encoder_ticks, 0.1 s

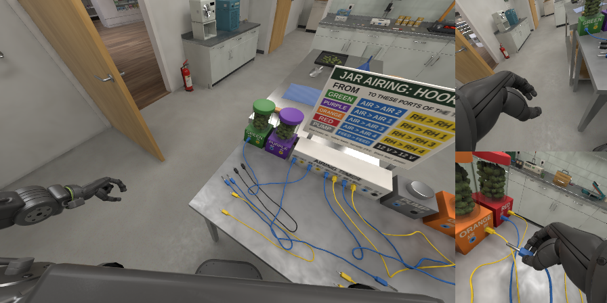R joints 75 116 -113 103 37 -57 145, 199 -705 125, 32 -18 -93, -50 -87 0, 9, tips 13 28 104, 20 50 105, 5 50 104, -9 36 47, -18 35 43. L joints 20 111 -70 123 68 3 46, 331 401 140, 3 -37 -93, -100 -8 0, 21, tips 12 -22 105, 20 -56 105, 6 -56 105, -8 -33 56, -18 -33 50. Torso joints 835. Base. Head 4 50. Camera 128 5 651, 64 4 -77, 7 -100 0
2896,3363,763,3215,2466,1402,3695,9,13,28,104,20,50,105,5,50,104,-9,36,47,-18,35,43,2277,3315,1250,3447,2818,2086,2576,21,12,-22,105,20,-56,105,6,-56,105,-8,-33,56,-18,-33,50,835,0,0,2048,2092,2617

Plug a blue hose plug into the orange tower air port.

2901,3329,751,3174,2475,1415,3698,0,15,47,97,18,40,101,4,42,100,-9,36,47,-18,35,43,2278,3314,1250,3447,2818,2085,2576,21,12,-22,105,20,-56,105,5,-57,105,-8,-33,56,-17,-33,49,835,0,0,2048,2092,2617
